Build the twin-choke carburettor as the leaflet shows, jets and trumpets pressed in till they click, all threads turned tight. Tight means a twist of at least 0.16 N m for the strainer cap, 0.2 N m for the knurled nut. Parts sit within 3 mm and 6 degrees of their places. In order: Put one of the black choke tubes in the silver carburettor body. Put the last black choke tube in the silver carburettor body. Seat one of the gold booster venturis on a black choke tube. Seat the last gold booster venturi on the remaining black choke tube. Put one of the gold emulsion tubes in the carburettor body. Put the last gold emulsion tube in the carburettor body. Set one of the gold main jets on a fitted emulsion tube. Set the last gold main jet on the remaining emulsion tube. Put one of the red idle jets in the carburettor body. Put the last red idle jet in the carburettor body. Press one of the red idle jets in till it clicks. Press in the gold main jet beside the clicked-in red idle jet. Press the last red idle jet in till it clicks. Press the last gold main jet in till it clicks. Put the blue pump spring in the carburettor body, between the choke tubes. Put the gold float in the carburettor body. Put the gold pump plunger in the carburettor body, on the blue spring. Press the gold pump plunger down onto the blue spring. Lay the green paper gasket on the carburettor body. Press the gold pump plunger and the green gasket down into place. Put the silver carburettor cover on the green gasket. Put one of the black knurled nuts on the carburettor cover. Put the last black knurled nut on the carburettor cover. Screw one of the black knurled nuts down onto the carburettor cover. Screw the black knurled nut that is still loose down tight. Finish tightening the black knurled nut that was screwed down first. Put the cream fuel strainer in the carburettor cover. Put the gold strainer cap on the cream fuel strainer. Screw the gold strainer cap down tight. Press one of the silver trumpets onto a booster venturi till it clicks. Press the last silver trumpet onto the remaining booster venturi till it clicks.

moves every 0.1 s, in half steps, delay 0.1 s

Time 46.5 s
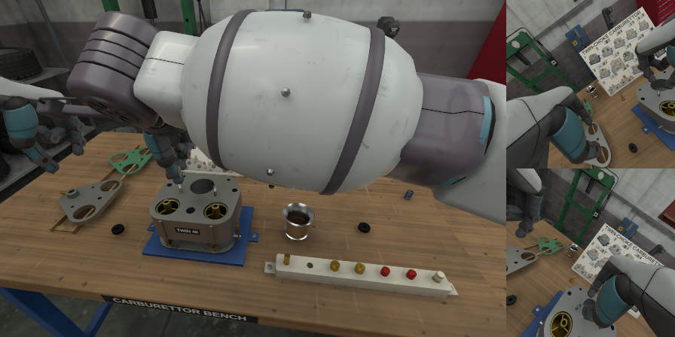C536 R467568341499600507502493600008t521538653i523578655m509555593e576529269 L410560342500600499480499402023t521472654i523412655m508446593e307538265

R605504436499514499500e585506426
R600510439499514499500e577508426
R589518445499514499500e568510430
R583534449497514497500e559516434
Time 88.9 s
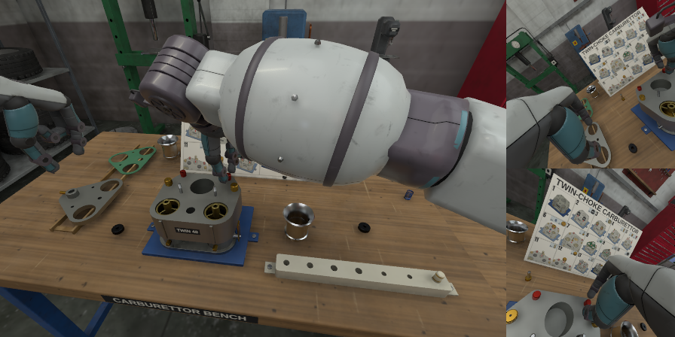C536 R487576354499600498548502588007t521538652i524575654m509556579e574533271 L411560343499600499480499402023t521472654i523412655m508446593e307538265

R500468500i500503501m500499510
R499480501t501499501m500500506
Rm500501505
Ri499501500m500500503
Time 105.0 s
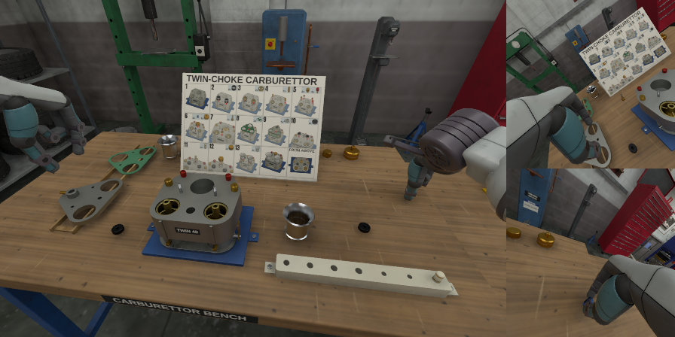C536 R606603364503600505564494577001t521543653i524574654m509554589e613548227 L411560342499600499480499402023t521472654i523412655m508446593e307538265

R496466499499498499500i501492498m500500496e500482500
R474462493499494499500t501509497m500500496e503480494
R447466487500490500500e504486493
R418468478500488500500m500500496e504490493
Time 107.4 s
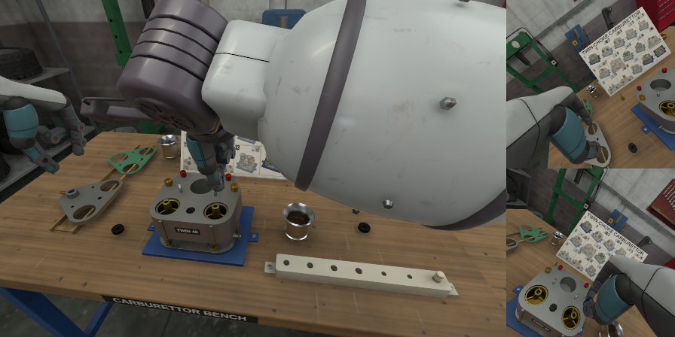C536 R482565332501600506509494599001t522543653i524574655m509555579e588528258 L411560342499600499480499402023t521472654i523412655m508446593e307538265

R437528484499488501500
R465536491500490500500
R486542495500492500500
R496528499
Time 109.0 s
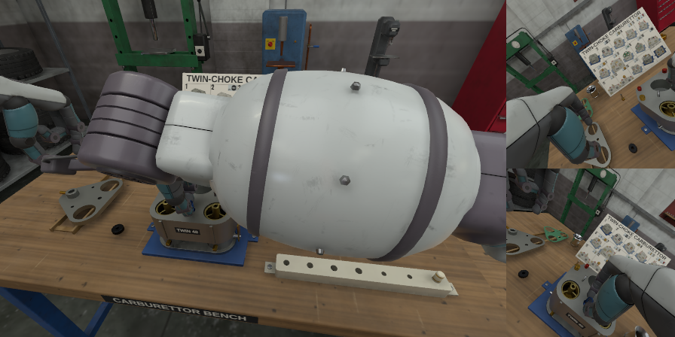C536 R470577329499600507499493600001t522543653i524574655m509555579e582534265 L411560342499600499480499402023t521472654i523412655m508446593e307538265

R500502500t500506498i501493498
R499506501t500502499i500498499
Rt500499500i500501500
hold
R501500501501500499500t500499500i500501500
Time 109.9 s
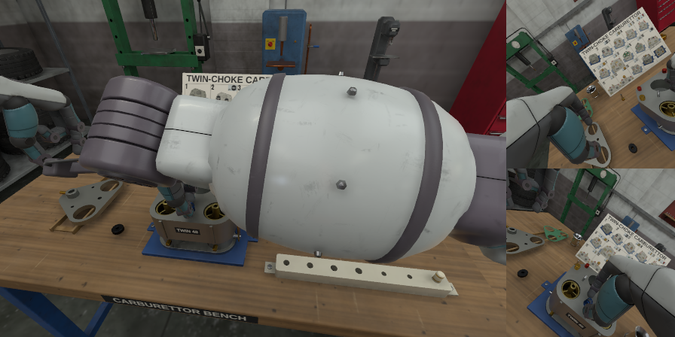C536 R470578329500600507499493600006t521540653i523577655m509555579e582534265 L411560342499600499480499402023t521472654i523412655m508446593e307538265

Rm500499508
Rm500500505
Rm500500503
Rm500500503
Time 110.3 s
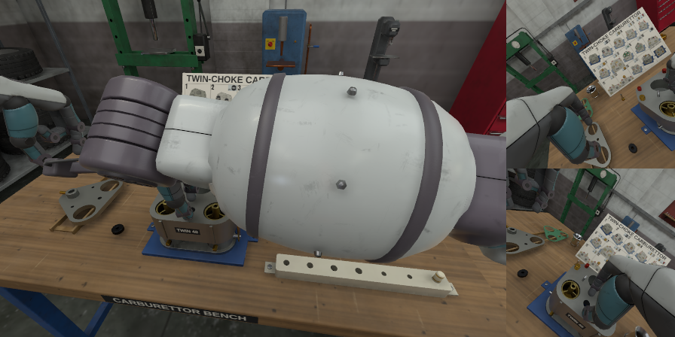C536 R470578329500600507499493600011t521536653i523581655m509554586e582534265 L411560342499600499480499402023t521472654i523412655m508446593e307538265

R500496500t500501500i500498500m500500507e501490499
R500474500m500501505e499480499
R503452500500502500500t501505499i501495499m500501501e500472497
R514446505500504500500t500501500i500498500m500501501e504470493
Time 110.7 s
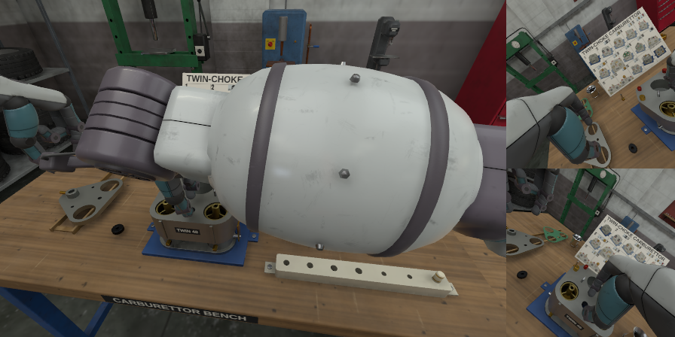C536 R470575329500600507499493600009t521537653i523580655m509554592e582533265 L411560343499600499480499402023t521472654i523412655m508446593e307538265

R533458514500506500500t500502500i500497500
R567474530500508500500t500498501i500501501
R597490544499508501500t500501500i500499500
R613502550499508501500t500499500i500501500e554512449
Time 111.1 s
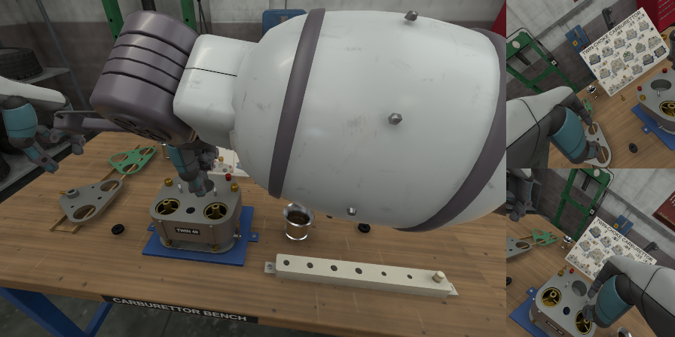C536 R480567334501600507504493600007t521538653i523577655m509555593e585529262 L410560342500600499480499402023t521472654i523412655m508446593e307538265

R616506553500510500500i500501500e551508449
R608510553501510499500e541510457
R602520556500510500500e535520464
R601522564500510500500e527516470
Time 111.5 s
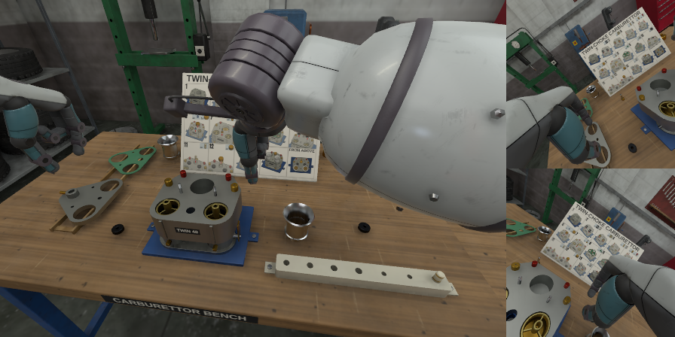C536 R504569345501600507511493599008t521538653i524578655m509555593e596532251 L411560342499600499480499402023t521472654i523412655m508446593e307538265

R606526568500510500500 Le501500501
R606522570503510500500
R605528572501510499500e513518485
R602524578503510500500e505510494
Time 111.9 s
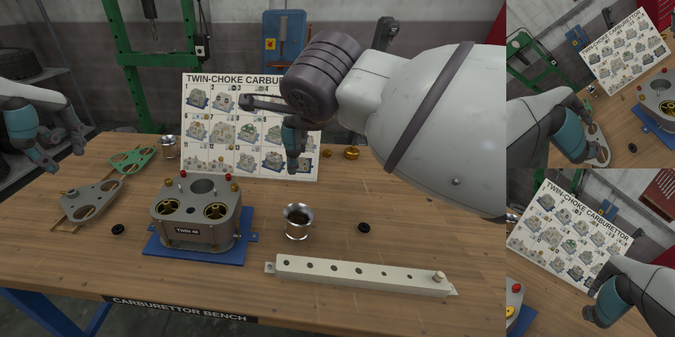C536 R527574359501600506518494598008t521538653i524578655m509555593e600536246 L411560342499600499480499402023t521472654i523412655m508446593e307538265

R600524581503510500500e497514506
R598528582501510499500e491516513
R596524585501510499500e483510522
R591522587503510500500e476510530
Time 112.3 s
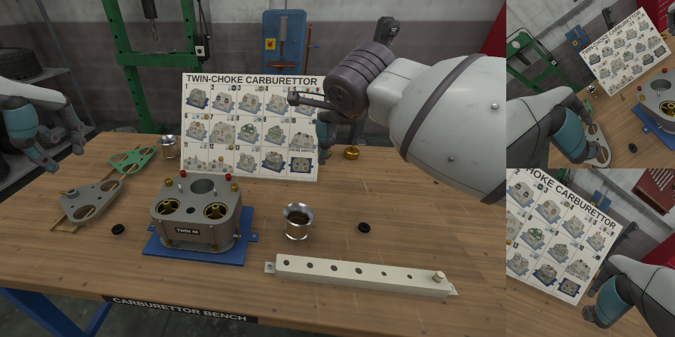C536 R548579376501600506525494597008t521538653i524578655m509555593e600539247 L411560343499600499480499402023t521472654i523412655m508446593e307538265

R590528588503510500500e470514537
R586524593504510498500e463510542
R585524594503510497500e451510552
R581524596503510497500e438512560
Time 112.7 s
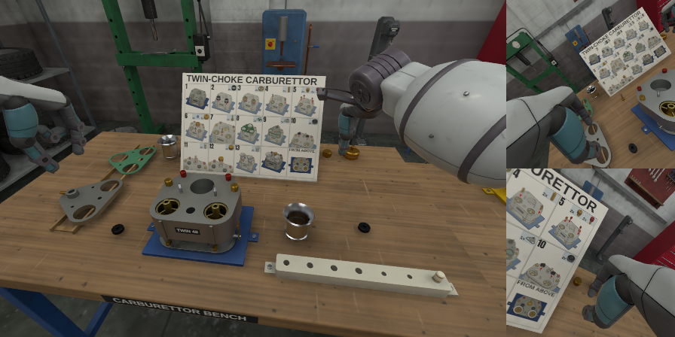C536 R568585394501600506532494595008t521538653i524578655m509555593e594541254 L411560342499600499480499402023t521472654i523412655m508446593e307538265

R575522591503510500500e430510563
R558522570
R538514550503506497500
R517506526
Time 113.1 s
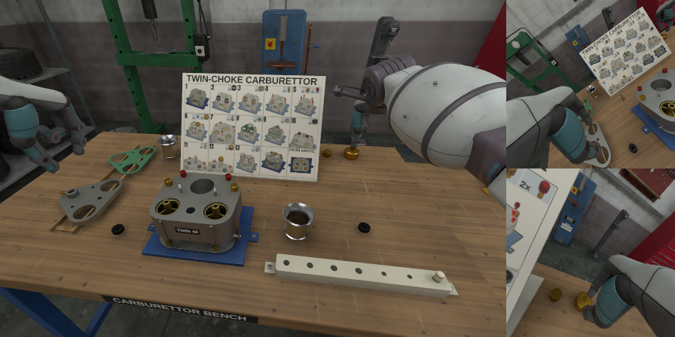C536 R582589411501600505537495593008t521538653i524578655m509555593e580543267 L411560343499600499480499402023t521472654i523412655m508446593e307538265

R502500510
hold
hold
hold
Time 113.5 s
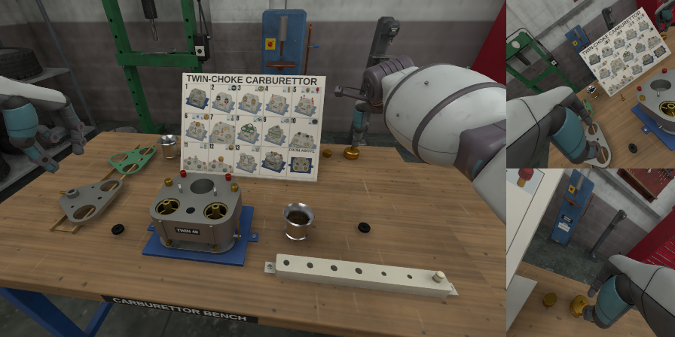C536 R584590413502600506538493592008t521538653i524578655m509555593e576543270 L411560342499600499480499402023t521472654i523412655m508446593e307538265

hold
hold
R497500500
hold
R499500501
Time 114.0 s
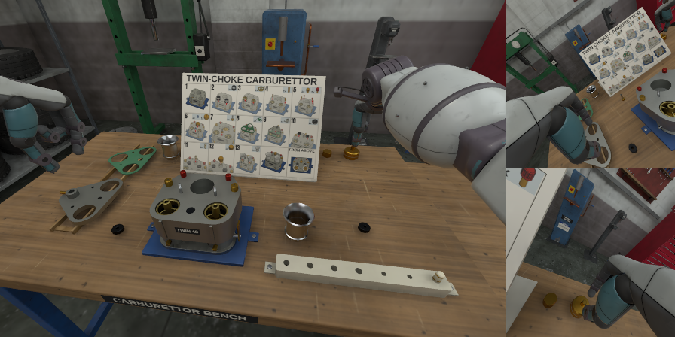C536 R584590413502600506538493592008t521538653i524578655m509555593e576543270 L411560342499600499480499402023t521472654i523412655m508446593e307538265

hold
hold
R505510510
R508522518
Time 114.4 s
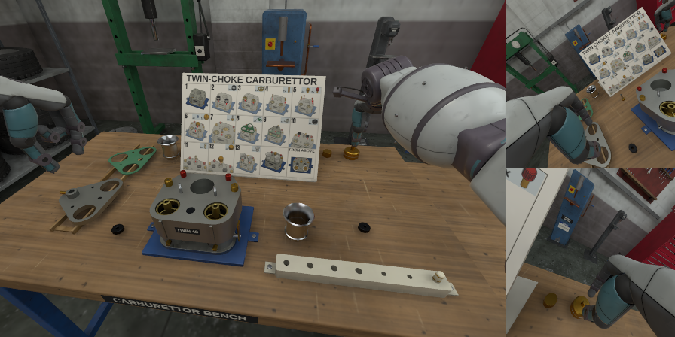C536 R584590413502600506538493592008t521538653i524578655m509555593e576543270 L411560342499600499480499402023t521472654i523412655m508446593e307538265

R505534515
R503534505t500501500i500498500
R503524500t500504500i500495500
R503508500
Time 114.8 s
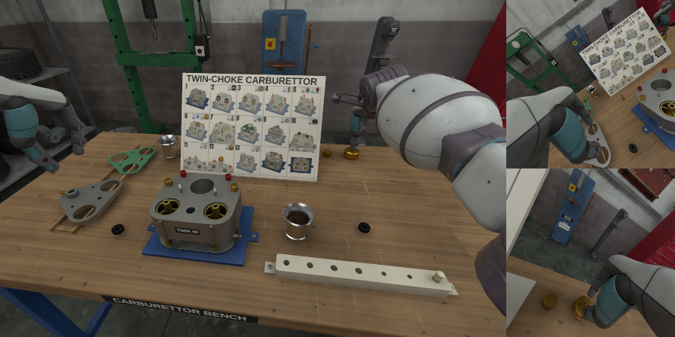C536 R584596416502600506538494592008t521538653i524578655m509555593e572546273 L410560343499600499480499402023t521472654i523412655m508446593e307538265

R500502500501500501500i501494500
Rt500503500i501494500
Rt500503500i501495500
R500502500t500500501i500499500
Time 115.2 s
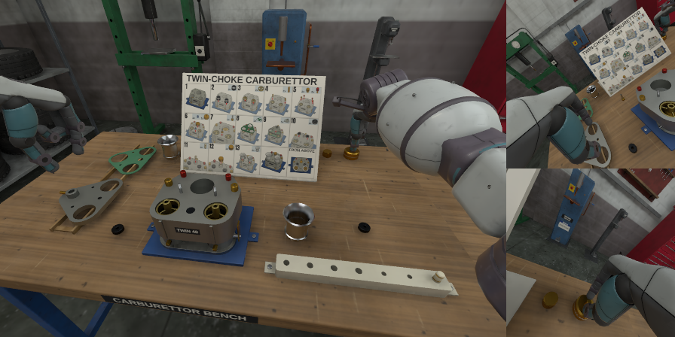C536 R585597416502600507538493592001t521541653i524572655m509555593e572547273 L411560342499600499480499402023t521472654i523412655m508446593e307538265

Rt500503499i500495498m500500499
Rt501507498i501491497m500499496
Rt501511496i502488496
Rm500500496
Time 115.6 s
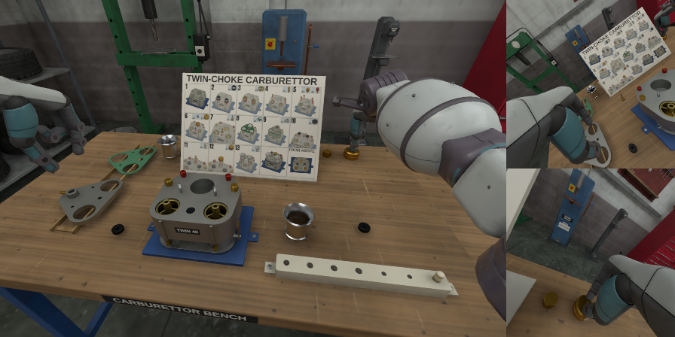C536 R585597416502600507538493592000t521542653i524569655m509554591e572547273 L411560342499600499480499402023t521472654i523412655m508446593e307538265

Rt501512496i502488496m500500496
Rm500500496
R501500499t502511497m500500496
Rm500500496
